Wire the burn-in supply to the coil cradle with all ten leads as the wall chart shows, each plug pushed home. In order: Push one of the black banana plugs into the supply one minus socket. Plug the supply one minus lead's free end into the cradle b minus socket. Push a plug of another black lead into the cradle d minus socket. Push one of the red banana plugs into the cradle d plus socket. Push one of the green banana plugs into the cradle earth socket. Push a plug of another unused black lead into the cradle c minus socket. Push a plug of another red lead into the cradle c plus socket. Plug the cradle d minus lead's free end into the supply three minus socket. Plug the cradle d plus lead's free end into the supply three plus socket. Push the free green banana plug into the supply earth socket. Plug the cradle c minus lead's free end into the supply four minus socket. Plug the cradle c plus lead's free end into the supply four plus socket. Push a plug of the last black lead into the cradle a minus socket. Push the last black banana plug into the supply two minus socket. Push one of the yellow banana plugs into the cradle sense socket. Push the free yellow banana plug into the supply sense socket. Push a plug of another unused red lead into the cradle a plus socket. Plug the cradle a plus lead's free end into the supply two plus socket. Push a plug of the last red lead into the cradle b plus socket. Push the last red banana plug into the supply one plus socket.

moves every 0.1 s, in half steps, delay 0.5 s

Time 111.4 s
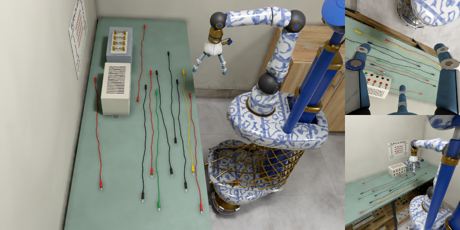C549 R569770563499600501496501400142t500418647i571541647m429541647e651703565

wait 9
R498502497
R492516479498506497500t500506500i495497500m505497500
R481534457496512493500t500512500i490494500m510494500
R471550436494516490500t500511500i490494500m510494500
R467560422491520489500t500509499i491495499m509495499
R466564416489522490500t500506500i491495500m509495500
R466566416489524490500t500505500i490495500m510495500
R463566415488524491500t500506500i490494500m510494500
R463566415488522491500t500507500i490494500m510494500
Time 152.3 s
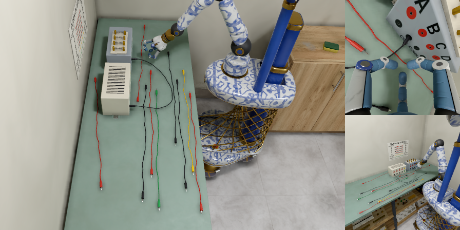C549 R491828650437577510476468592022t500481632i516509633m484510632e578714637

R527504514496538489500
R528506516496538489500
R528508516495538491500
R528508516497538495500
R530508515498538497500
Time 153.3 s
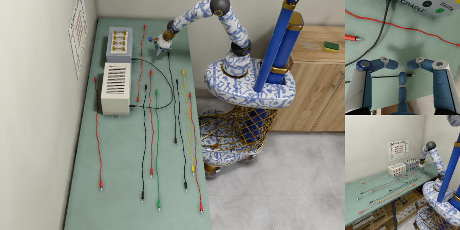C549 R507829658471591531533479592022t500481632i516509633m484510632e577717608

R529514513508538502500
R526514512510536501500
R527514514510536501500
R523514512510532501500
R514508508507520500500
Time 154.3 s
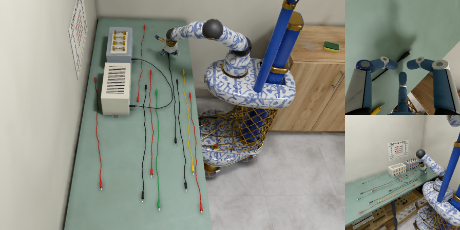C549 R522836665496585552583474550022t500481632i516509633m484510632e569734584

R504548530t500501500i498499500m501499500
R504538523500498500500t500500499i499499500m501500500
R503532517t500503499i497498499m503498499
R500528512t500499500i499500500m500500501
R499516505500500500500t500501500i497499499m502499499
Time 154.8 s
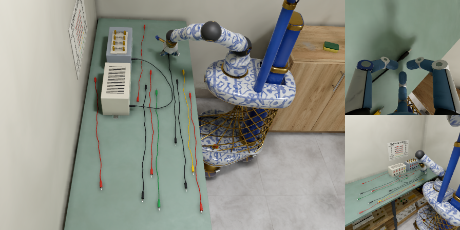C549 R523839667497585553584474548018t500483632i515509633m485509632e568736584

Rt500501500i497497498m503498498
R501510502
hold
Ri497498500m500500501
hold
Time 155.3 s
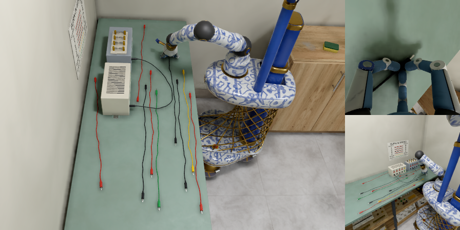C549 R523847672496585553583474549013t500485630i512507631m488507631e560740589

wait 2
R502506503m499500500
hold
R501502502
R503494501t500501500i499499501
R503482501m501499500
R501464495t500502500i497498499m502499499
R500450488t500502500m503498499
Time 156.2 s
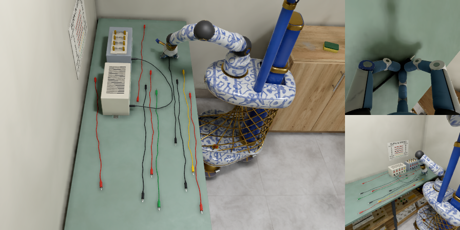C549 R523848672496585553583474549009t500486630i511506630m490506630e560740590

R502444487t500500502i501501502m499500502
R502446487t500503502i498499503m501499503
R500466493m502499503
Rt500504501i496498501m503498501
Rt500505501i496498500m505498500
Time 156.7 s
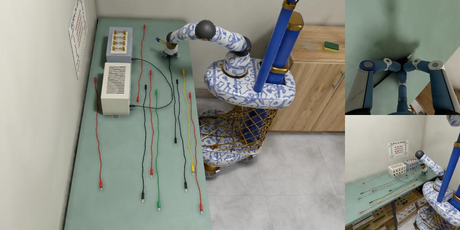C549 R523844672496585553583473549007t500487630i509505630m490506630e562738588

R500500500t500505500m504498499
Rt500501499i497498498m503498498
R500508493t500499498i499499497m501499497
R501518486t500494499i504502498m496502498
R501516486501500502500t500490500i509505499m492505499
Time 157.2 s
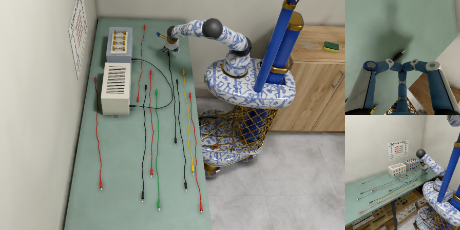C549 R524833670496585553583473549001t500491633i507504633m492504633e569734585

Rt500491500i509505500m491506500
Ri507504500
R500500500m497502500
Rt500499500
hold
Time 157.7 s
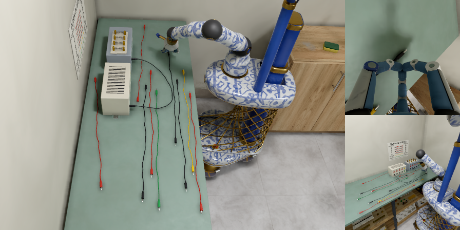C549 R524835668497585553583473549002t500490633i507504633m492504633e569735584

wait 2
R501520502498498501500t500504500i497498500m503498500
R504540502497496499500t500502499i498499499m502499499
R502542503499496498500t500504498i496498498m504497498
R501536502t500499500i499500500m500500501
R502532499t500501499i498499499m502499499
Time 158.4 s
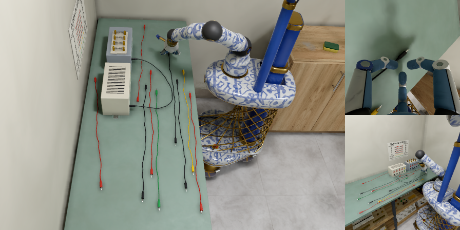C549 R524836667496585553583473549022t500481633i517510632m484509632e569735583

R501526502t500501501i500500501m500500501
R499516510t500501500i499499500m502499499
R499508517t500502499i497498498m504498498
R498510524t500502499i496498498
R498510524m503498499
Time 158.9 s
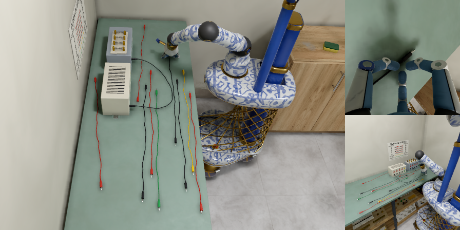C549 R524844667495585553582473551015t500484632i514508631m487508632e564738585

R500508519i498499500
hold
Rt500500502i499499501
Rm501499500
hold
